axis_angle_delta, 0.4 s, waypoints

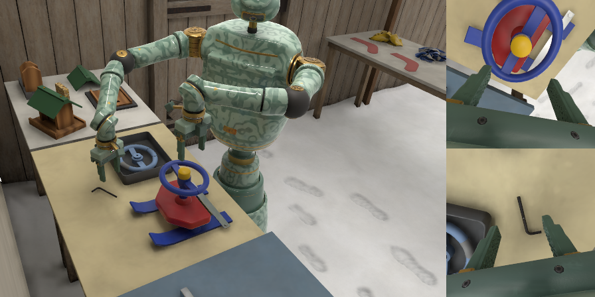R 568 -249 902, -1 1 -100, 100 -3 -1, 59. L 504 47 1084, 0 0 -100, -98 19 0, 80. Base. Camera 1384 599 1788, -75 -38 -55, -50 86 8

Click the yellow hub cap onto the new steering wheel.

done
